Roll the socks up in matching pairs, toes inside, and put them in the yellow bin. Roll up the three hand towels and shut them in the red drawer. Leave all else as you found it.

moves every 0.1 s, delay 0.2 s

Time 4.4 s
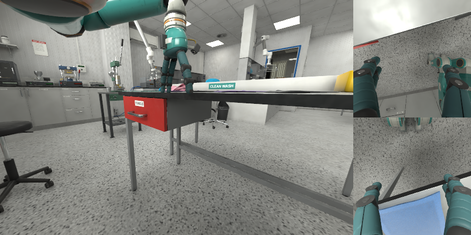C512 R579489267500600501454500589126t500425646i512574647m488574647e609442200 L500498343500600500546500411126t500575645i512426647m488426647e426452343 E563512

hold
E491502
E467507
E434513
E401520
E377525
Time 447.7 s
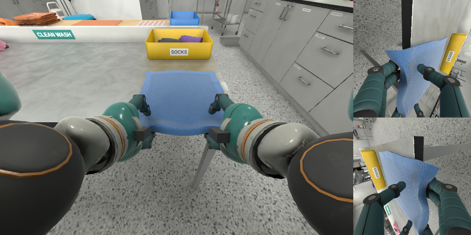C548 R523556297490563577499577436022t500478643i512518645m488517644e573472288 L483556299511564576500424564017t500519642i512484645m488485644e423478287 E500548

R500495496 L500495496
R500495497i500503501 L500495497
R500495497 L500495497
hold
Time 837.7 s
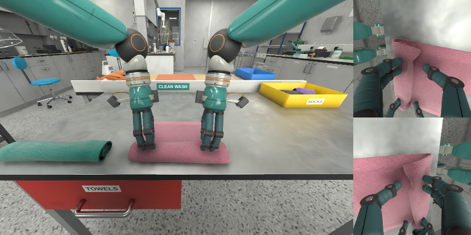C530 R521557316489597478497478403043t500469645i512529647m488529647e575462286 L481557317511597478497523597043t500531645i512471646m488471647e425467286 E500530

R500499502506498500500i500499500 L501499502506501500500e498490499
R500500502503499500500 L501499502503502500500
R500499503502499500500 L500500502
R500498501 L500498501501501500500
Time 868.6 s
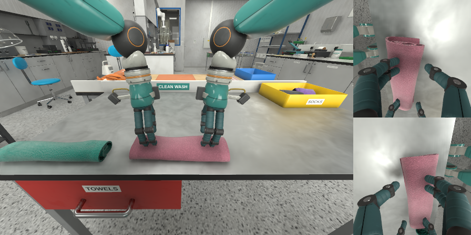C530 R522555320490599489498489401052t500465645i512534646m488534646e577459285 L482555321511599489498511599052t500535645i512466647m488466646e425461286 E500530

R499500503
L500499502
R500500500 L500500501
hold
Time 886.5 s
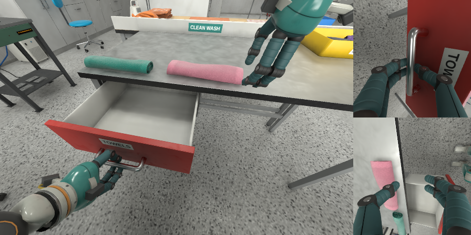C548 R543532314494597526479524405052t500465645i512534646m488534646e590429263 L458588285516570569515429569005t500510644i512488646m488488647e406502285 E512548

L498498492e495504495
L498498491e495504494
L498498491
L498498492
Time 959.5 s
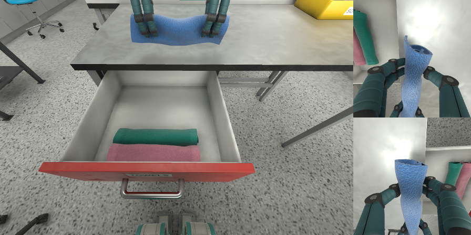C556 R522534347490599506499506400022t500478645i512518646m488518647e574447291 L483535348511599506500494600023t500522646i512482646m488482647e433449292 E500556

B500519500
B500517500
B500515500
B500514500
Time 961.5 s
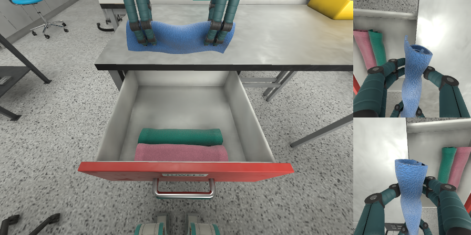C556 R522534333490599506499506400022t500478645i512518646m488518647e579441288 L484534334510599505501494600023t500522646i512482646m488482647e426443290 E500556

R501517474 L501518473
R501523480 L501523480498500500500
R501525487499500500500 L501524487
R501527492498500500500 L501527492
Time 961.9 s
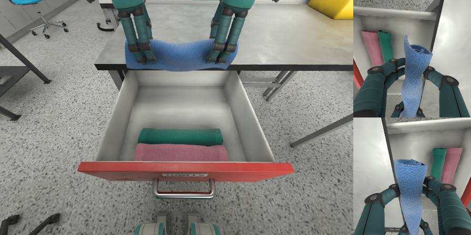C556 R523539322489599505499504400022t500478645i512518646m488518647e581438287 L484539324511599504501496600023t500522646i512482646m488482647e424440289 E500556

R501529495e494517504 L501529495499500500500e508516504
R501531497e492518504 L500531497
R500532498e492521504 L501531499
R500532498499500500500e493523504 L500532499499500500500
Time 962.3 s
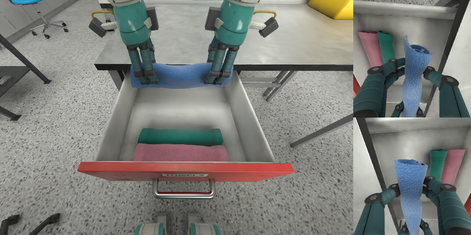C556 R523552317490599502499502400022t500478645i512518646m488518647e580445289 L485553319510599502501498600023t500522646i512482646m488482647e426447291 E500556

R500532499e493524503 L500532499
R500531500499500500500e493524502 L500531500
R500530500 L500530501500500500500
R501532499499500500500 L500532499499500500500
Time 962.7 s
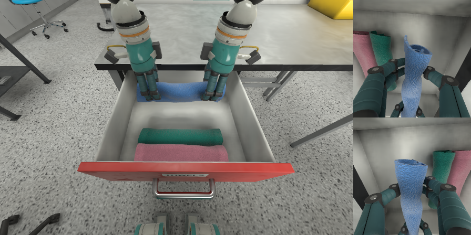C556 R523566317490599501499501400022t500478645i512518646m488518647e577455290 L485567319510599501501499600023t500522646i512482646m488482647e429457292 E500556

R500529500 L500529500
R500522500 L500522500499500500500
R500515498499500500500 L500515499
R500511497 L500510498
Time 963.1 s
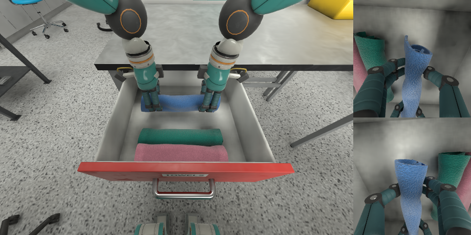C556 R523579316490599500499500400022t500478645i512518646m488518647e574466290 L485580318510599499501500600023t500522646i512482646m488482647e432468292 E500556

R499511497499500500500 L500510496499500500500
R500510496498500500500 L500510496498500500500
R500508495497500500500 L500509495497500500500
R500507493496500500500e498506499 L500508493496500500500
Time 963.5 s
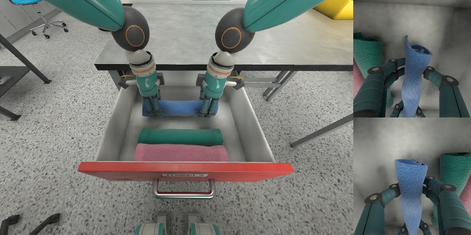C556 R523584315490599498499498400022t500478645i512518646m488518647e573472290 L485585317510599498501502600023t500522646i512482646m488482647e433473291 E500556

R500507491495500500500e498507499 L500507492495500500500
R500506491495500500500e500507498 L500505492495500500500
R500505491495500500500e501507498 L500504490495500500500
R500503490495500500500e501506498 L500503491495500500500
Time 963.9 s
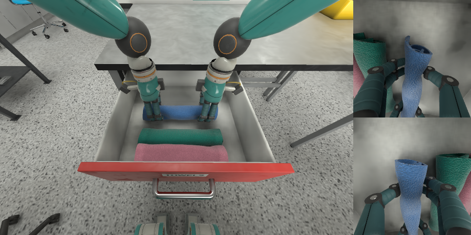C556 R523588312490599492499491400022t500478645i512518646m488518647e572475289 L485588314510599491501509600023t500522646i512482646m488482647e433478290 E500556

R500503489494500500500e501505498 L500503489495500500500
R500501490495500500500 L500501489495500500500
R500501489496500500500 L500501489496500500500
R500500489497500500500 L500500490497500500500e500499500
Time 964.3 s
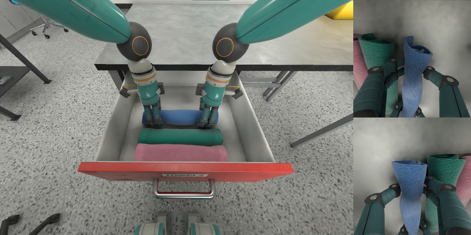C556 R523589308490598485499485401022t500478645i512518646m488518647e573478289 L485589310510598485501515599023t500522646i512482646m488482647e433480289 E500556

R500500490497500500500 L500500490497500500500e500498501
R500500494 L500500494
Ri500501500
hold
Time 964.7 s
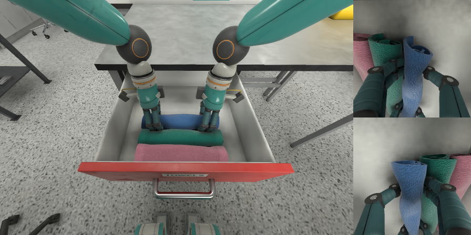C556 R523589303490597480499479402022t500478645i512518646m488518647e573478288 L485589305510597479501521598023t500522646i512482646m488482647e433480289 E500556

hold
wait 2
R500499500t500499501i500502501m500502500 L500499500t500501500i500498500m500498500
R501498500t500491501i500510501m500510500 L500498501t500509500i500490501m500490500
R501498501t500483501i500519501m500519500 L500497502t500517500i500481501m500481500
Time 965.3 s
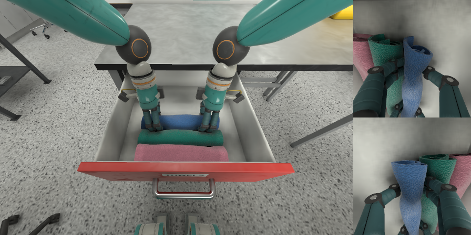C556 R523589303490597479499479402023t500478645i512518646m488518647e574478288 L484589305510597479501521598023t500522646i512482646m488482647e433480289 E500556

R500499502t500481500i500520500m500521500 L500498502499500500500t500518500i500480500m500480500
R500499503i500515499 L500499502
R500499502499500500500 L500500502
R500499502t500498500 L500499502
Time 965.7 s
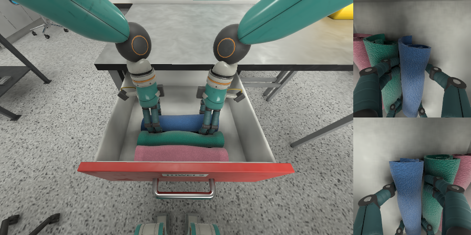C556 R523588304490597479499479402057t500462646i512536647m488536647e574478289 L484588306510597479501521598056t500538646i512464647m488464647e432480289 E500556

R500500502 L500499502
R500500502 L500499502t500501500
R500499502 L500500502
L500500502
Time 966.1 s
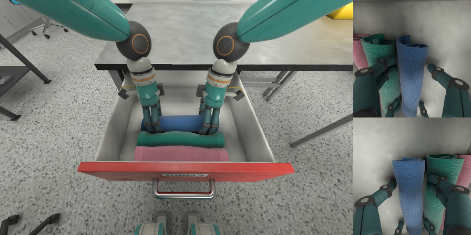C556 R523588305490597479499478402066t500458646i512541646m488541647e574478288 L484588307510597478501521598065t500541646i512460647m488460647e433480289 E500556

R500499502 L500499502
R500499502
R500499502499500500500 L500499502499500500500
hold
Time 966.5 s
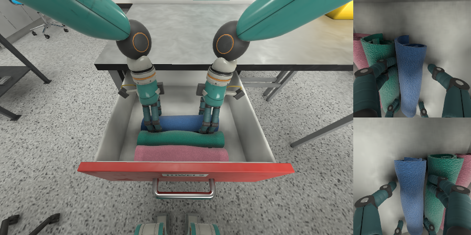C556 R523587305490597479499478402066t500458646i512541646m488541647e574479288 L484588307510597478501522598065t500542646i512459647m488460647e433480289 E500556

L500500501
hold
R500498500 L500498499
R500492500501500500500 L500492500501500500500
R500485502502500500500 L500485501503500500500
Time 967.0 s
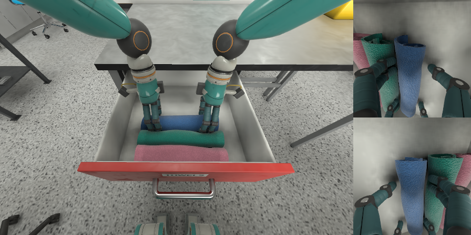C556 R523587306490597478499478403066t500458646i512541646m488541647e573479288 L484588308510597477501523597065t500542646i512459647m488460647e433481289 E500556

R500482502503500500500 L500482502503500500500
R499483502504500500500e503480503 L500483502503500500500e497481503
R500483503504500500500e502479503 L500483503504500500500e497480503
R500482504504500500500 L500482503504500500500e496480503
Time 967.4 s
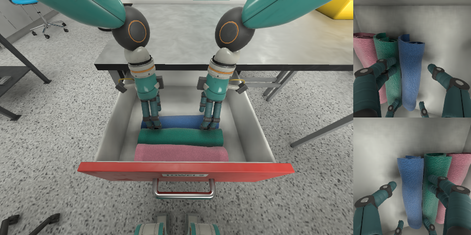C556 R523583306490597480499480402066t500458646i512541646m488541647e575474289 L484583308510597480501520598065t500542646i512459647m488460647e431475290 E500556

R500483504505500500500 L500483503504500500500e497481502
R500484505505500500500 L500484504504500500500
R500489504 L501489503503500500500
hold
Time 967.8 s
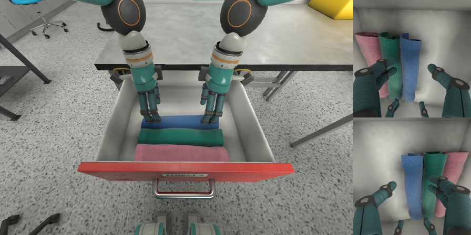C556 R523575307489598486499486401066t500458646i512541646m488541647e576465290 L485576309510598486501514599065t500542646i512459647m488460647e429467292 E500556

R500500500
hold
hold
hold
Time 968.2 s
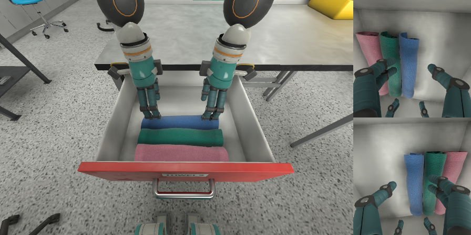C556 R523572308489599490499489401066t500458646i512541646m488541647e577462290 L485572310510599489501510599065t500542646i512459647m488460647e429464292 E500556

R500492500501500500500t500492500i500508500m500508500 L499493499501500500500t500508500i500492500m500491500
R501483499502500500500t500483500i500517500m500517500 L499485498502500500500t500517500i500483500m500483500
R503474498504500500500 L498477496503500500500m500484500
R504471495504500500500e508470498 L496475493504500500500
R506473495504500500500e509471496 L494477492504500499500
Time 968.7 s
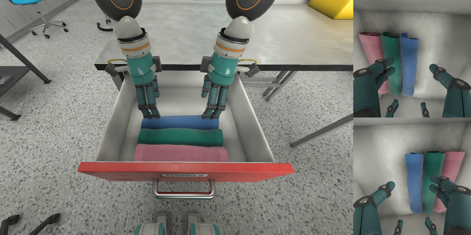C556 R523568308489599491499491400079t500451646i512547647m488548647e578459290 L484569310510599491501509600079t500549646i512453647m488453647e428461292 E500556

R509477495504500501500e512476494 L492482491503500499500
R514480495503500502500e517479492 L490485489502500499500i500499500
R519483493503500502500 L487487487501500499500
R524484492503500502500 L483489485500500498500e481484493
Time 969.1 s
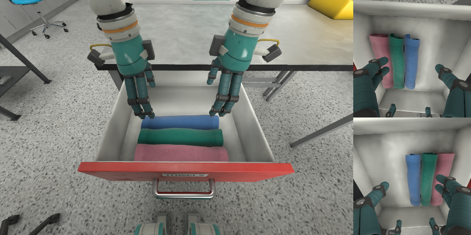C556 R526557307489599498499498400099t500442646i512557646m488558647e583447288 L482559307511599497501503600099t500559646i512443647m488443647e423450291 E500556

R529485492503500502500 L480489484501500498500
R534489491502500502500 L476492480501500498500
R536492490502500502500 L475494480
R531495490502500501500 L478497483500500499500
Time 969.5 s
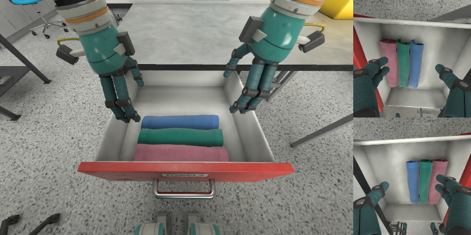C556 R536549303485599502499502400099t500441646i512558646m488558647e594439283 L475554301514599499501501600099t500559646i512442647m488443647e416443288 E500556

R524497493501500501500e527503482 L484499487
R513500497e517506489 L492500493500500499500
R505501499500500500500e506503496 L497500498
hold
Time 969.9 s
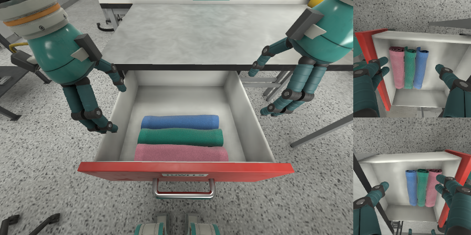C556 R549546299483598505499505400099t500441646i512558646m488558647e608437274 L466552293516599500501500600099t500559646i512442647m488443647e406440283 E500556

hold
hold
hold
L502499494500500501500
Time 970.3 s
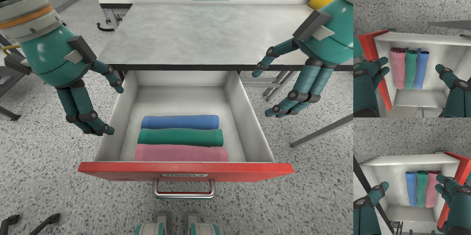C556 R550547299483598505499505400099t500441646i512558646m488558647e609438273 L465552293516599499501500600099t500559646i512442647m488443647e405440282 E500556

L504499488
L506498482500500501500
L508498478500500502500
L510499477
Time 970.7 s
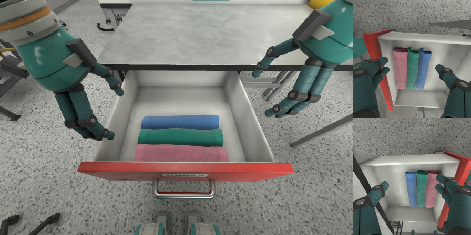C556 R550547299483598505499505400099t500441646i512558646m488558647e609438273 L466552290516599500501500600099t500559646i512442647m488443647e406440283 E500556

L511500476500500502500
L512501477
L513503478501500501500
L513508480501500501500
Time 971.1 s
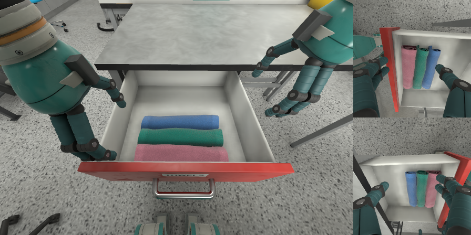C556 R550547299483598505499505400099t500441646i512558646m488558647e609438273 L470551279513599500501500600099t500559646i512442647m488443647e409441284 E500556

L513513484501500502500
L510518491502500501500
L506521497503500500500
L503520499
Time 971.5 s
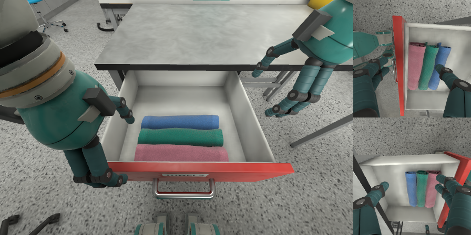C556 R550547299483598505499505400099t500441646i512558646m488558647e609438273 L476556271511599502501498600099t500559646i512442647m488443647e415448288 E500556

L501516499502500500500
L500509499
hold
hold
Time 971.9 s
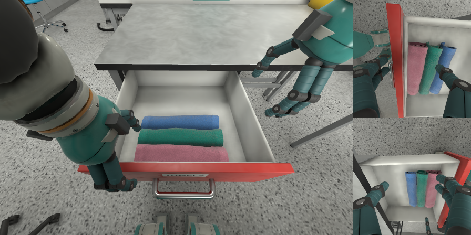C556 R550547299483598505499505400099t500441646i512558646m488558647e609438273 L477564271511599505501495600099t500559646i512442647m488443647e417457289 E500556

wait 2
L500500504502500500500
L500499508504500500500
L500498512505500500500
L500497515507500500500
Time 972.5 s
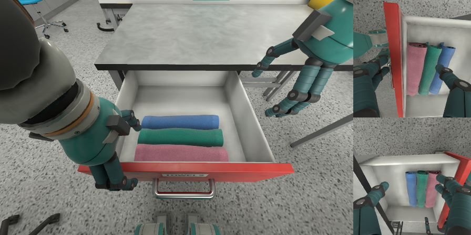C556 R550547299483598505499505400099t500441646i512558646m488558647e609438273 L477564272511599507501493600099t500559646i512442647m488443647e417458289 E500556

L500497517509500500500
L500497519510500500500m500503500
L500497519509500500500i500505501m500505501
L500497519510500500500i500506501m500506501
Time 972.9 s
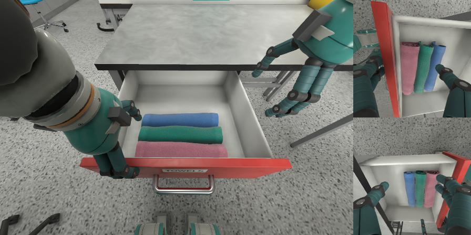C556 R550547299483598505499505400099t500441646i512558646m488558647e609438273 L477562278511598517501482598104t500559646i512438646m488438646e417458289 E500556

L500496519510500500500i500507501
L500496519510500500500i500508501m500507501
L500496519510499500500i500508501m500507501
L500496519510499500500i500509501m500507501
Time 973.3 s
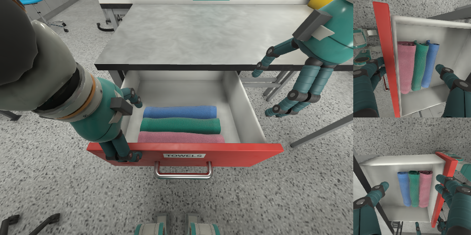C556 R550547299483598505499505400099t500441646i512558646m488558647e609438273 L477561285511595530501470595103t500559646i512438646m488439646e416459289 E500556

L500496519510500500500m500507501
L500496519510500500500m500507501e503501501
L500496519509500500500i500508502
L500497520508500500500i500508502m500507501
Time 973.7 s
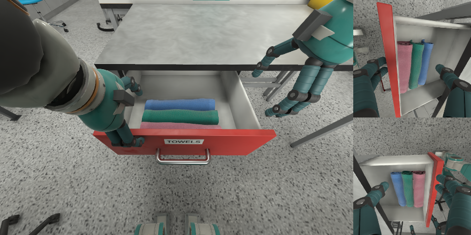C556 R550547299483598505499505400099t500441646i512558646m488558647e609438273 L477559293511590542501457590101t500559646i512440646m488441646e416460289 E500556

L500497521507500500500
L500497520507500500500i500508501
L500497520507500500500i500508501m500505500
L500497520507500500500
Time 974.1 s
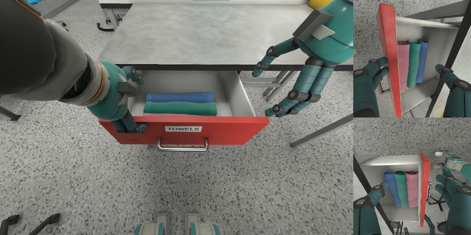C556 R550547299483598505499505400099t500441646i512558646m488558647e609438273 L477558299511586550501449586100t500559646i512442647m488443647e416460289 E500556

L500497520507500500500
L500497520507500500500
L500497520506500500500m500503501
L500498520506500500500
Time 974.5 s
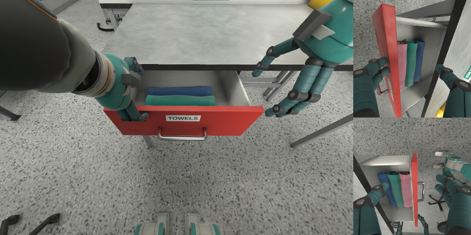C556 R550547299483598505499505400099t500441646i512558646m488558647e609438273 L477557308512580559501441581099t500559646i512442647m488444646e416461289 E500556

L500498521506500500500m500502501
L500498520506500500500i500507500
L500498520505500500500m500502500
L500499520
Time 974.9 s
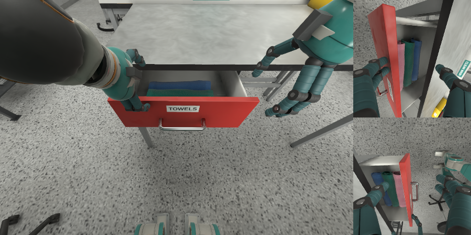C556 R550547299483598505499505400099t500441646i512558646m488558647e609438273 L478556316512575565501435576099t500559646i512442647m488443647e417461289 E500556

L500499521503499500500m500501500
L500498521
L500499520502500500500e505496501
L500499520503500500500m500501500
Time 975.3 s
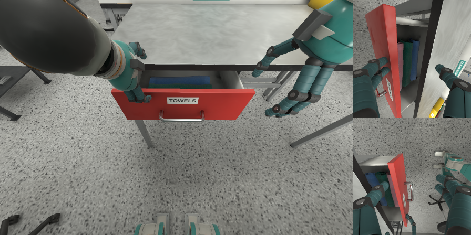C556 R550547299483598505499505400099t500441646i512558646m488558647e609438273 L478556323511573568500432573099t500559646i512442646m488443647e417462289 E500556

L500499521
L500499521502500500500i500507501m500501500
L500499521503500500500
L501499520i500506502
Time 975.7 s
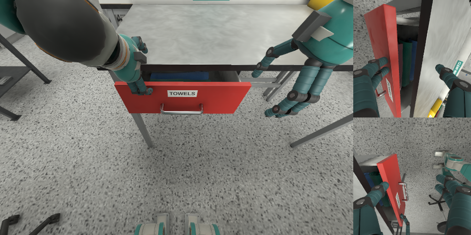C556 R550547299483598505499505400099t500441646i512558646m488558647e609438273 L478556331511572569500431572099t500559646i512442646m488443646e418461290 E500556

L500499517m500500501
L500499512502501500500
L500499507
hold
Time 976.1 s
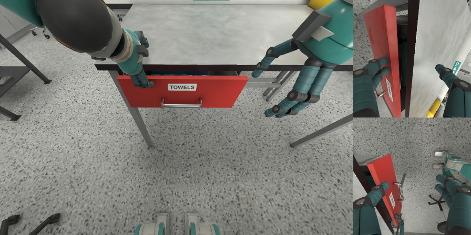C556 R550547299483598505499505400099t500441646i512558646m488558647e609438273 L478556338512570570500429571099t500559646i512442647m488442647e419461290 E500556

L500499503m500500499
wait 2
L500500505
L500500507
L500500509i500506500
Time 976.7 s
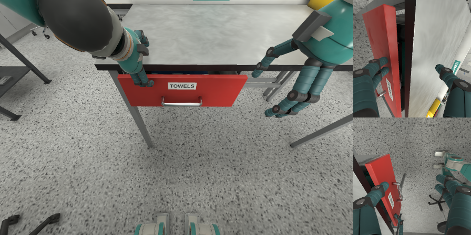C556 R550547299483598505499505400099t500441646i512558646m488558647e609438273 L478555339512570571501429570100t500559646i512442647m488442646e419461290 E500556

L500500509
L500499508
L500499508i500505501
L500499508
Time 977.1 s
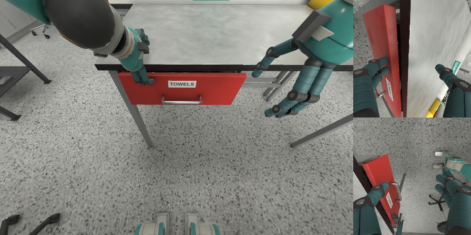C556 R550547299483598505499505400099t500441646i512558646m488558647e609438273 L478556341512570571501429570099t500559646i512443646m488442646e420461290 E500556

L500499508
L500500506
L500500506
L500500506
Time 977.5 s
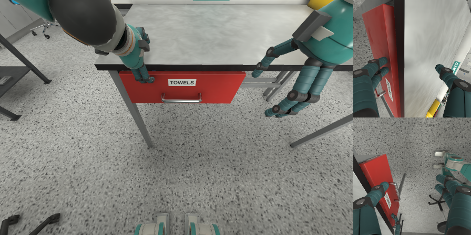C556 R550547299483598505499505400099t500441646i512558646m488558647e609438273 L478556343512570571500429570100t500559646i512442646m488442646e420461290 E500556

L500499506
L501499505
L501500504
Li500499500
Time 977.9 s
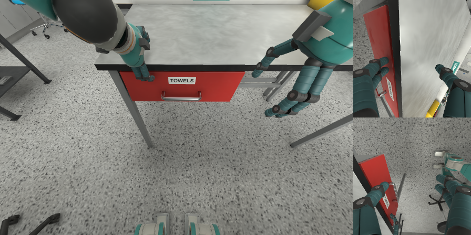C556 R550547299483598505499505400099t500441646i512558646m488558647e609438273 L478555345512569571500428570098t500559646i512445647m488442646e421461290 E500556

L500500503
Li500499500
L500500503i500499500
L500500504
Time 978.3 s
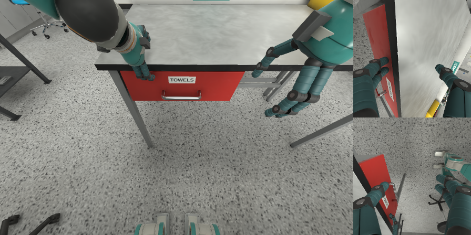C556 R550547299483598505499505400099t500441646i512558646m488558647e609438273 L478555346512569571501429570099t500559646i512443647m488442646e421461290 E500556

L500500504
hold
L500501504
L500501505i500503501m500501501
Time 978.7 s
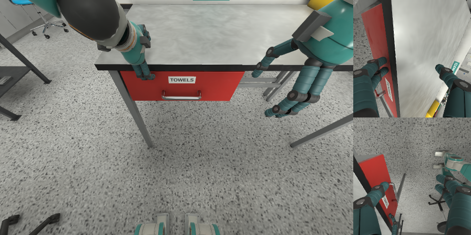C556 R550547299483598505499505400099t500441646i512558646m488558647e609438273 L478555347512570571501429570101t500559646i512440646m488442646e421461290 E500556

L500500505i500504501
L499500505i500505501
L500501500500500500500i500506501
L500501500501500500500i500507501m500503501
